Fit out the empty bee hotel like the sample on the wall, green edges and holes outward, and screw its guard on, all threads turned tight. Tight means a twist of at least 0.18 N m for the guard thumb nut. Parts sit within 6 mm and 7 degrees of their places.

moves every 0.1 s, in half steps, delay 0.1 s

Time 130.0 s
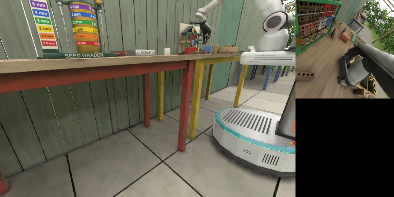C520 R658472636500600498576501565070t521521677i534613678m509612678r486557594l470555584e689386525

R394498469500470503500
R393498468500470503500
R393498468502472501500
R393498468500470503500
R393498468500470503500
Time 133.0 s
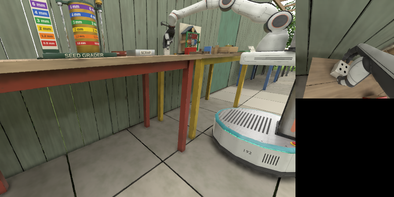C520 R554485607499600499485501599070t521521677i534613678m509612678r486557593l470555584e651413520

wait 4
R504498501
hold
hold
hold
Rt500506500i500495500m500495500
hold
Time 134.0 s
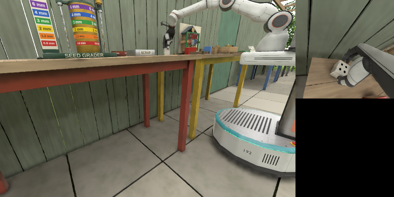C520 R554485607499600499485501599070t521521677i534613678m509612678r486557593l470555584e651412520

Rt500506500i500495500m500495500
Rt500504500i500495500m500495500
Rt500504500i500495500m500495500
Rt500499500i500495500m500495500
Rt500504499i499498500m500498499
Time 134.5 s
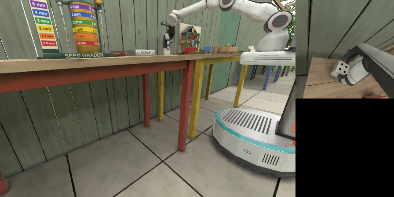C520 R554485607499600499485501599056t522527677i534605678m509605678r486557593l470555584e651412520

Rt501516497i499494499m500493498r500501497l500501498
Rt502529494i499489498m500489496r500500496l501500496
Rt502531493i499487497m500487496r500500496l501501496
R504482501t502531493i499485497m500485496r500500496l501501496
R507458500r500500496l501501496
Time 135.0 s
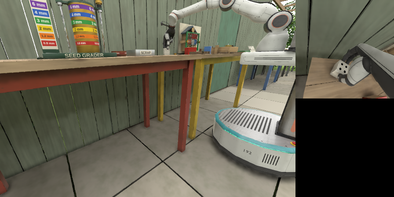C520 R554485607500600499485501599052t522530676i534603678m509603678r486557589l470556580e651412520

R523434502499504502500i498485497r500501496
R549422503499510502500r500501496l500501497
R574426506500512500500r499501496l500501497
R591440506500516500500
R602460508499518502500r499501497l500501497
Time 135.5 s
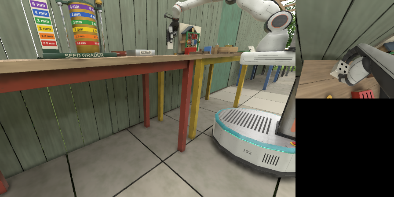C520 R565468608498600499492501600052t521530677i534603678m509603678r486558583l470558575e658402518

R605472508499518502500
R610480507500520500500
R610486507498520499500r500502499l500501499
R612490508498520499500
R611494510498520499500
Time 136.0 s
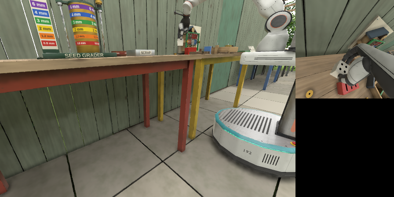C520 R594462610496600499511501599052t521530677i534603678m509603678r486559580l469559573e675385512

R609496509501520498500t503530493r499502499
R612498508501520498500
R609500506498520499500
R609500509498520499500
R609498509500520500500
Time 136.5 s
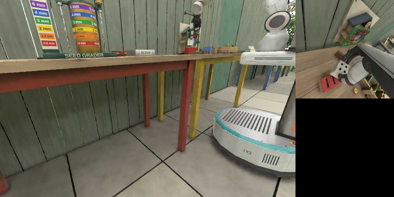C520 R623462612494600500529502596052t522529677i534603678m509603678r485561580l469560572e690376506

R610498507501520498500
R610498507501520498500
R612498508501520498500
R607498507500520500500
R610498507498520499500
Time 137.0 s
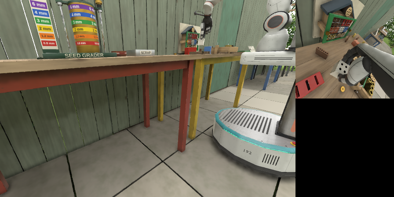C520 R652462614493600502546501589052t522529677i534603678m509603678r485561580l469560572e701371499

R609498509500520497500
R609498509501520498500
R607498507501520498500
R609498506501520498500
R610498507501520498500
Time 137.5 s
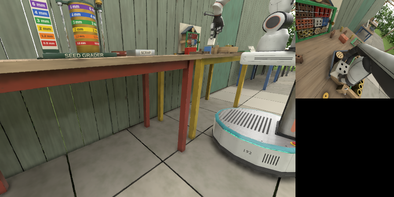C520 R681462616493600503562502579052t522529677i534603678m509603678r485561580l469560572e709369494

R610498507501520498500
R607498507501520498500
R600498507501520498500
R589498506501518498500
R568498504501514498500
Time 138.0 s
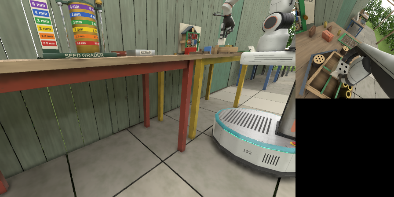C520 R710462618493600505575502566052t522529677i534603678m509603678r485561580l469560572e713369492

R540498502501508498500
R516498502
hold
hold
hold
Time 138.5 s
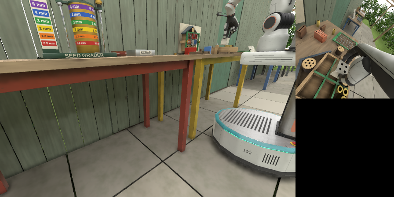C520 R717462619493600506578501563052t522529677i534603678m509603678r485561580l469560572e714369492

hold
hold
R498500499
hold
Ri499485497m499485495
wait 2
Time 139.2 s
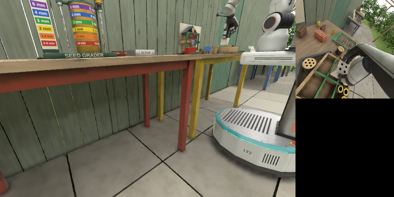C520 R717462619494600506578501563052t522529677i534603678m509603678r485561580l469560572e714369492

R500508497
R500516497
R500522497
R501522498
R501520498
